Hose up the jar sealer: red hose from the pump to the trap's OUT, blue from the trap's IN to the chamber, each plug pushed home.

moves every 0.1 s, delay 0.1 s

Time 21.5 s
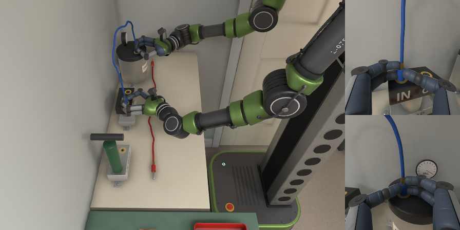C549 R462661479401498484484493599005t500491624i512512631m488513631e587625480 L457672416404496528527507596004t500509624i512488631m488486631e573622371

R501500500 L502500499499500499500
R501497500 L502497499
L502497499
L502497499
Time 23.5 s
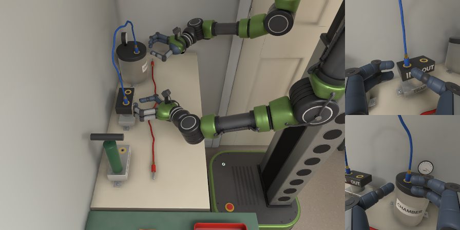C549 R479661478403502476476475594030t500476630i512523630m488523630e602625475 L470670408406505533534524591031t500525630i512477630m488477630e593625366

R519506494521487498500 L518503474480508495500
R518506493520487497500 L518503473480509494500
R517506493520487496500 L518503472480509493500
R515508493520488494500 L517503472480509493500
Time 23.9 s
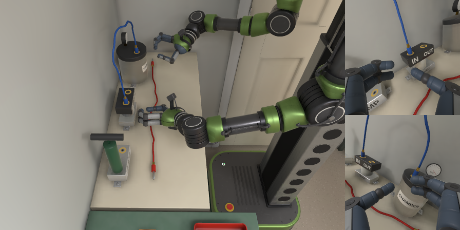C549 R485663476408512464462455581030t500476630i512523630m488523630e604625473 L476672399410519540544542579031t500524630i512477630m488477630e600625366

R513509492520488493500 L515505472480508492500
R510510492520488493500 L514506472480508491500
R509510491520488492500 L513506472480508490500
R507510491520488491500 L512506472481508490500
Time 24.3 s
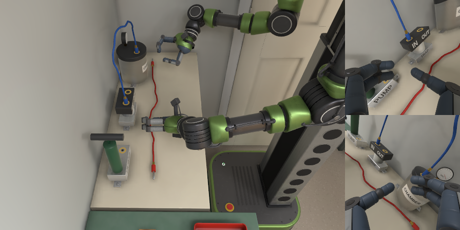C549 R489666473414526457450443565030t500476630i512523630m488523630e605625473 L481674391416534542554553565031t500524630i512477630m488477630e601625367

R506511491520489490500 L511507473481507490500
R504511492520490490500 L510507474481507489500
R503512491520490489500 L509508475481507488500
R501513491520491489500 L508508476482506488500
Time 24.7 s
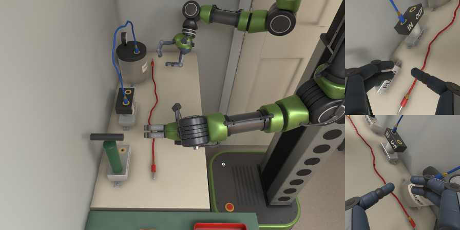C549 R491671470425547454435436541030t500476630i512523630m488523630e603625474 L485677381426555539567559545031t500524630i512477630m488477630e599625367

R500514491520491488500 L507510477482506487500
R498514492520492487500 L506510478482505487500
R497515492519493486500 L505510480482505486500
R496516492519494486500 L504511481482504486500
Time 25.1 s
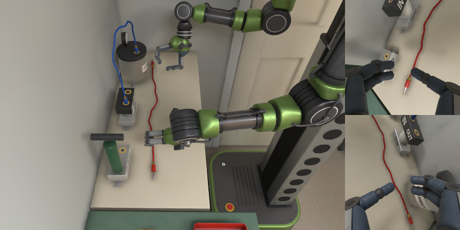C549 R491676467437567460423440520030t500476630i512523630m488523630e598625476 L487681373438572531578556528031t500524630i512477630m488477630e594625366

R495517492519495486500 L503512483482503486500
R493517492519495486500 L502512485482503486500
R492517493519496485500 L501513487482502485500
R491518494519497485500 L500513489482501485500
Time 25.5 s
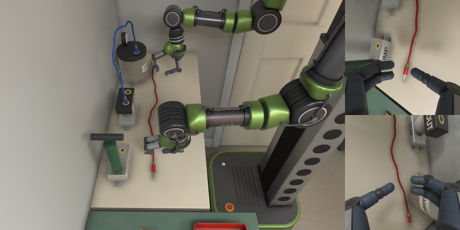C549 R489682465450582472414449504030t500476630i512523630m488523630e588625477 L488685368450584519586548516031t500524630i512477630m488477630e587625365

R489518495519498484500 L499514491482500485500
R488519495518499485500 L498515493483500486500
R488518497515499487500 L497515495486500488500
R490517498511500489500 L497514497490500491500
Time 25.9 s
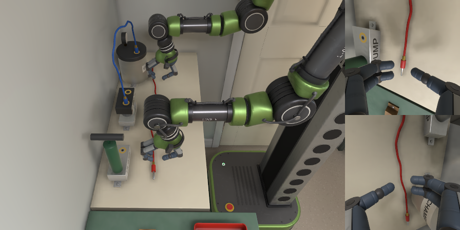C549 R485689464468594492406468492030t500476630i512523630m488523630e574623475 L488690364467594499594533506031t500524630i512477630m488477630e577624365

R493512499 L498509499
R497506499503500497500
R500501500
hold
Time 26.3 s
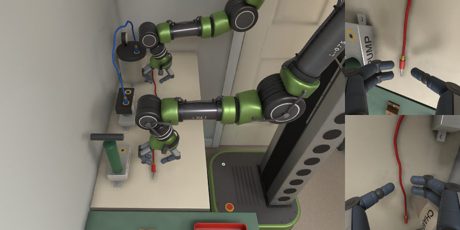C549 R483694463476597499404476489030t500476630i512523630m488523630e564620473 L487694363473596492596528504031t500524630i512477630m488477630e571622366

hold
hold
L497504500500499497500
L493507499500499495500
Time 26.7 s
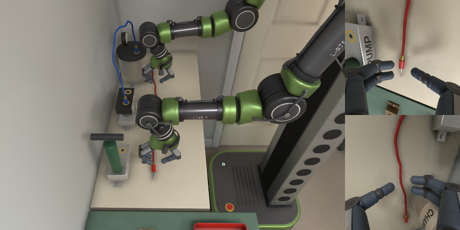C549 R483693463476597499404476489030t500476630i512523630m488523630e564619472 L487694363472596492596528504031t500524630i512477630m488477630e571622366

L493512499500499494500
L495515499500499494500
L498515500500499495500
L500513500
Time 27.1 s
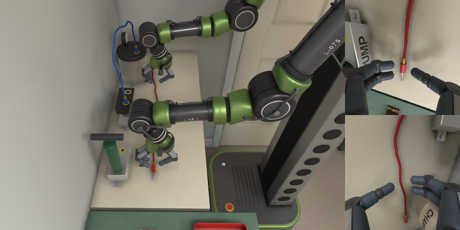C549 R483694463476597499404476489030t500476630i512523630m488523630e564619472 L485698363479597492598521505031t500524630i512477630m488477630e565620366

L501509500
L501506500
hold
hold
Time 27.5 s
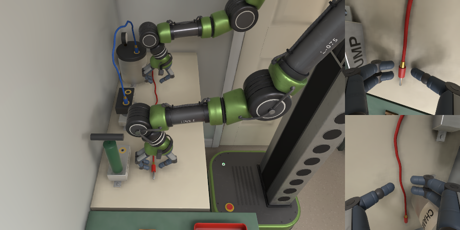C549 R483693463476597499404476489030t500476630i512523630m488523630e564620472 L485701363481598492598519505031t500524630i512477630m488477630e561619366

hold
L501501501t500495499i500504500m500504500
L501502502i500505500m500505500
L501505502t500495500i500505500
L500506501t500495500i500505500m500505500
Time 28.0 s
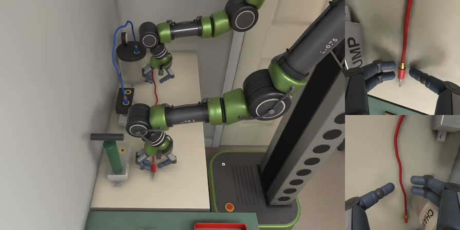C549 R483693463476597499404476489030t500476630i512523630m488523630e564620472 L485702363481598492598519505023t500520629i512480631m488480630e561619366

L500507500t500496501i500505500m500505500
L500507500t500497501i500505500m500505500
L500506500500500500500t500497502i500505500m500505500
Lt500498502i500505500m500499500
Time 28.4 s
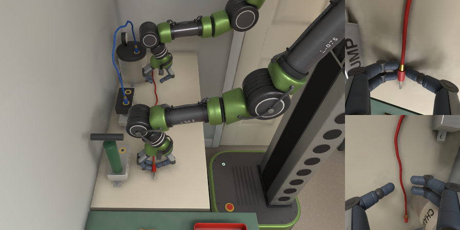C549 R483693463475597499404475489030t500476630i512523630m488523630e564619472 L485703363481598492598519505011t500513627i512485631m488485630e560618366

L500505499t500504503i500505500m500499500
Lt500497499i500505497m500506497
Lt500491495i500510494m500512494
Lt500486491i500514491m500516492
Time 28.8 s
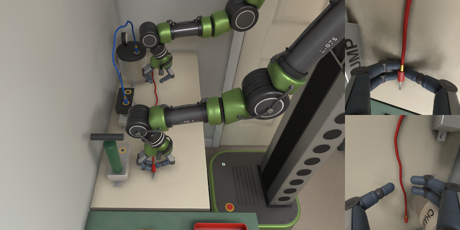C549 R483693463475597499404476489030t500476630i512523630m488523630e564619472 L485703363481598492598519505008t500511626i512488631m488485630e560618366

hold
Li500513493
hold
L502501500t500488493
L502498500
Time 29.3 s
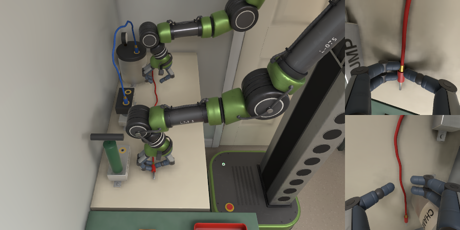C549 R483693463475597499404476489030t500476630i512523630m488523630e564619472 L484703363481598492598519505006t500510625i512488630m488486630e560618366

L503492498500500501500
L507485494500500502500
L512479485500500504500
L517477475500500505500
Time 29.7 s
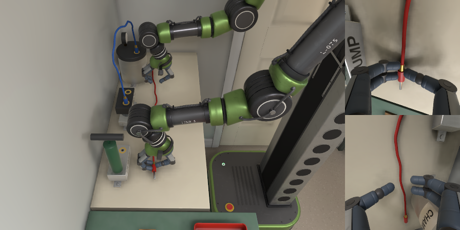C549 R483694463476597499404476489030t500476630i512523630m488523630e564620472 L485701362480598492598520505006t500510625i512488630m488486630e562619366

L521479466499500505500
L523482460499500505500
L523486457498500504500
L523489456498500503500
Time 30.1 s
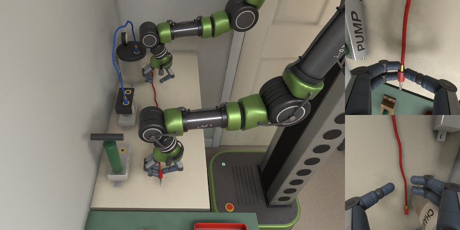C549 R483693463476597499404476489030t500476630i512523630m488523630e564620472 L492694351474596492596526505006t500510625i512488630m488486630e573623364

L523492456498500502500
L523493455
L522495456499500499500
L520496457499500497500
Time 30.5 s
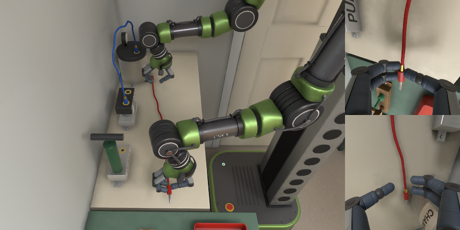C549 R483693463476597499404476489030t500476630i512523630m488523630e564619472 L498692338472596490596528505006t500510625i512488630m488486630e581624362

L516498465500500495500
L511499477501499494500
L505500488501500495500
hold
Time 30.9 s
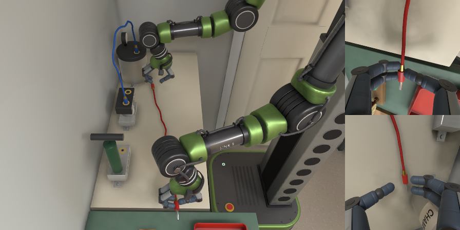C549 R483693463476597499404476489030t500476630i512523630m488523630e564619472 L503691325476597491597524505006t500510625i512488630m488486630e580624360

hold
hold
hold
hold
hold
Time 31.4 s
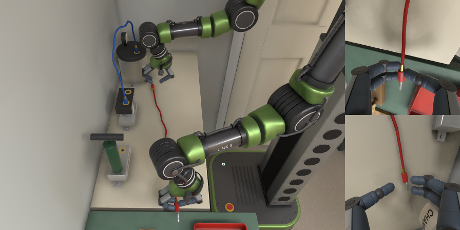C549 R483693463476597499404476489030t500476630i512523630m488523630e564619472 L504691324479597491598522505006t500510625i512488630m488486630e579624359

L501499501
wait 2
R497502498500499496500
R494505495501498492500
R491511494502497488500
R493516495502496487500
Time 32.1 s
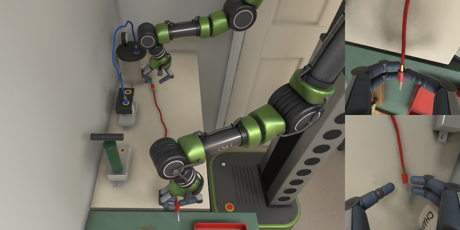C549 R482694463479598499403479488030t500476630i512523630m488523630e561618472 L504691324479597491597522505006t500510625i512488630m488486630e579624359

R495518498502496488500
R499516499501497491500
R501511500
R502507500 L502499501
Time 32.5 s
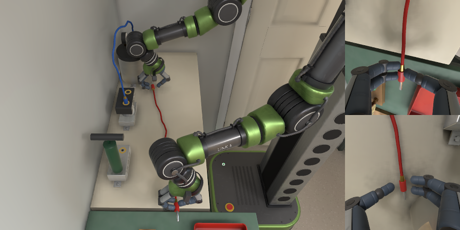C549 R480700461493600501402493484030t500476630i512523630m488523630e547610469 L504691324479597491598522505006t500510625i512488630m488486630e579624359

hold
hold
hold
R501500501
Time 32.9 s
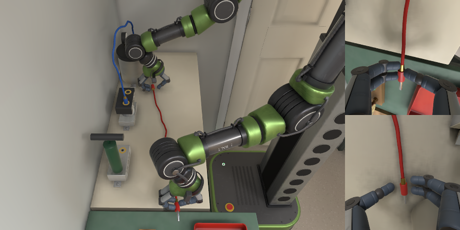C549 R480702461494600501402495483030t500476630i512523630m488523630e544609469 L504691324479597491598522505006t500510625i512488630m488486630e579624359

hold
hold
hold
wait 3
Rt500505499i500495500m500495500
